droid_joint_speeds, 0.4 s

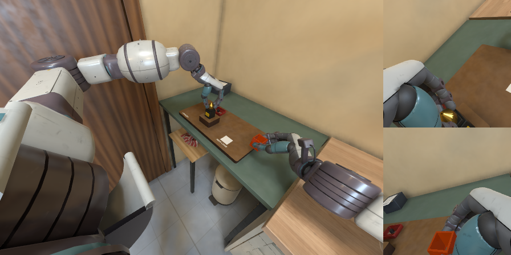R joints 107 35 -92 127 22 -50 134, 616 176 94, 1 82 -57, 100 -1 0, 34, tips 22 28 153, 29 83 154, 6 82 155. L joints 145 91 -112 117 87 -58 6, 616 469 119, 0 1 -100, -93 36 1, 19, tips 23 -37 153, 34 -76 154, 9 -77 154. Torso joints 419. Base. Camera 192 68 469, 45 60 -66, 80 -60 0

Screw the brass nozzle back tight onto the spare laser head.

[-0.01, 0.00, 0.00, 0.00, -0.01, 0.00, 0.00, 0.84, 0.000, 0.000, 0.000, 0.000, 0.000, 0.000, 0.000, 0.000, 0.000, -0.16, -0.20, 0.07, -0.45, 1.10, -0.27, -1.92, 0.96, 0.000, 0.000, 0.000, 0.000, 0.000, 0.000, 0.000, 0.000, 0.000, 0.003, 0.000, 0.000, 0.000]
